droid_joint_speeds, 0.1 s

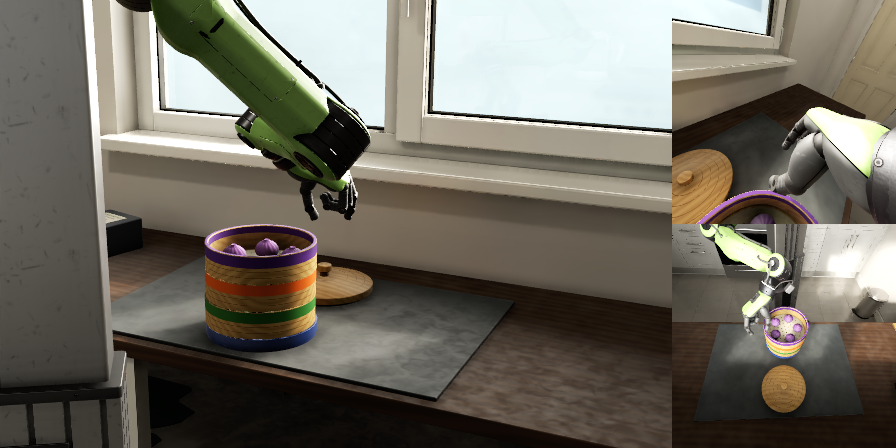R joints -19 47 117 -95 127, 350 -471 229, 33 -12 -94, -23 -97 4, 28, tips 15 17 124, 15 77 126, 6 43 74, -10 40 66. Torso joints 912. Camera -1237 -225 668, 95 -15 -28, -16 -99 1

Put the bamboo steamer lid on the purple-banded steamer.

[0.60, -0.25, -0.76, 0.63, -1.17, 0.70, 0.000, 0.000, 0.000, 0.000, 0.000, 0.000, 0.000, 0.000, 0.000, 0.000, 0.000, 0.000, 0.000]
